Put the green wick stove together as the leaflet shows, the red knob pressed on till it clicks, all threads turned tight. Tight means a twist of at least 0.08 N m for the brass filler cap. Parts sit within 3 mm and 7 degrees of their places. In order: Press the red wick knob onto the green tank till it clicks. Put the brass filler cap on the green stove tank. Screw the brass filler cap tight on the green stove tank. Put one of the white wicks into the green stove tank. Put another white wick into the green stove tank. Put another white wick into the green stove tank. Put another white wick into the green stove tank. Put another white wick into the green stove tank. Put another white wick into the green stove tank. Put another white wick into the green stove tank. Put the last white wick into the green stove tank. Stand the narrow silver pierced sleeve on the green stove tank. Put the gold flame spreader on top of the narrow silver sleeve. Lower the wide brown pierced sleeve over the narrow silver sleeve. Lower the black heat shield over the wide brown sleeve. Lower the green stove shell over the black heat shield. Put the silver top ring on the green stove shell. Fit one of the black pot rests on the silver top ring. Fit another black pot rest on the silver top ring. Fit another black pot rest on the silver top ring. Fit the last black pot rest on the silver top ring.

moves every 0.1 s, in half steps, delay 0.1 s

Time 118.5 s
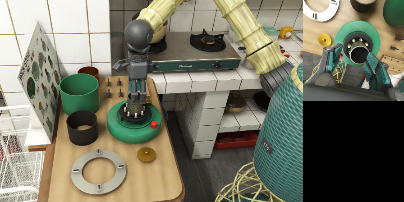C539 R498650446500600500484500599068e561569546

R535514389e469470416
R534540397e463482416
R531566411e458494423
R523586432e458506435
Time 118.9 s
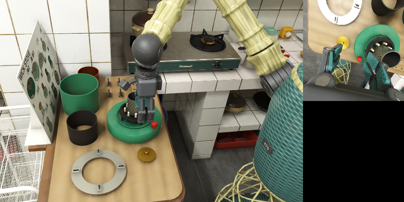C539 R505652423500600501484499599068e555562528

R516596457e459518450
R508586479e466522470
R502566494e476520485
R503540499e485514494
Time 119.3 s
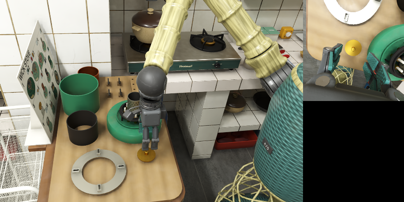C539 R508671413500600501484499599068e546565516

R502516501
hold
hold
hold
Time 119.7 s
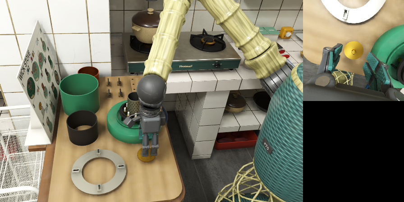C539 R508676413500600500484500599068e544567515

R498510499500500500460
R498522499500500500460
R498528499500500500461
R498528499
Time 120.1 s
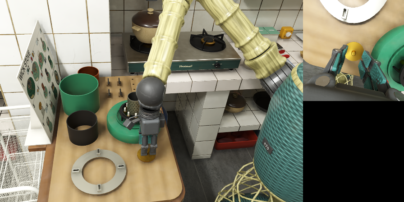C539 R508680413500600500484500599029e543567514

R500526500
R500524500e489512496
R500516500
hold
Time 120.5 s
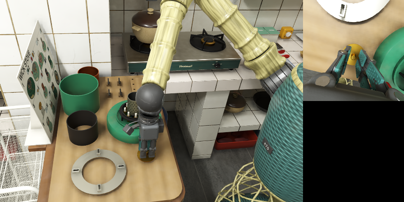C539 R507685413500600500484500599024e541569513

hold
hold
R500498500500500500476
hold
